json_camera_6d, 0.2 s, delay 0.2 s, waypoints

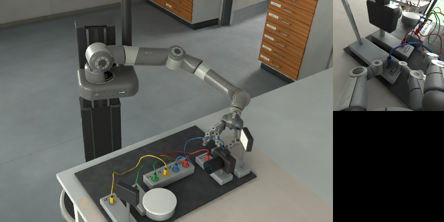R 278 170 1930, -35 85 -39, -93 -28 23, 6, tips 0 -15 174, 30 95 176, 0 14 177, -30 96 176. Base. Camera 1285, 4 -82 -57
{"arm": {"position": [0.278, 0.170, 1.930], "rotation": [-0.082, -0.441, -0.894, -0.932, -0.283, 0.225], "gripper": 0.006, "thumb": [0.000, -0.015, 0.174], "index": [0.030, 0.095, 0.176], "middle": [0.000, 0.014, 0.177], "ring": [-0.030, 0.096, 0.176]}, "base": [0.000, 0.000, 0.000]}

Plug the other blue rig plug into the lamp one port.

{"arm": {"position": [0.277, 0.172, 1.930], "rotation": [-0.083, -0.444, -0.892, -0.932, -0.283, 0.228], "gripper": 0.027, "thumb": [0.000, -0.027, 0.176], "index": [0.030, 0.124, 0.158], "middle": [0.000, 0.025, 0.178], "ring": [-0.030, 0.124, 0.158]}, "base": [0.000, 0.000, 0.000]}
